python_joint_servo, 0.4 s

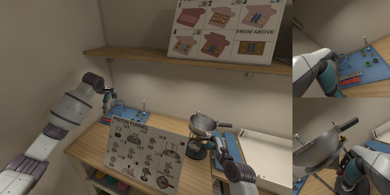R joints 5 11 10 118 31 -47 54, 643 -264 92, 56 68 -47, 77 -64 0, 27, tips 21 33 153, 30 83 155, 6 79 155. L joints 53 36 -21 97 34 -89 18, 780 331 228, 0 7 -100, -100 3 1, 119, tips 22 30 142, 30 -146 143, 5 -146 144. Torso joints 552. Base. Camera 139 9 695, 85 9 -52, 10 -99 0
right.servo_j([0.084, 0.196, 0.180, 2.052, 0.544, -0.825, 0.951])
right.gripper.move(0.027)
right.move_thumb(0.021, 0.033, 0.153)
right.move_index(0.030, 0.083, 0.155)
right.move_middle(0.006, 0.079, 0.155)
left.servo_j([0.918, 0.629, -0.370, 1.698, 0.585, -1.558, 0.311])
left.gripper.move(0.119)
left.move_thumb(0.022, 0.030, 0.142)
left.move_index(0.030, -0.146, 0.143)
left.move_middle(0.005, -0.146, 0.144)
torso.move(0.552)
base.move(0.000, 0.000, 0.000)

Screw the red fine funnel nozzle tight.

right.servo_j([0.150, 0.329, 0.193, 1.921, 0.997, -0.915, 0.610])
right.gripper.move(0.012)
right.move_thumb(0.022, 0.047, 0.150)
right.move_index(0.030, 0.073, 0.153)
right.move_middle(0.006, 0.076, 0.153)
left.servo_j([0.917, 0.628, -0.372, 1.695, 0.584, -1.557, 0.310])
left.move_thumb(0.021, 0.030, 0.141)
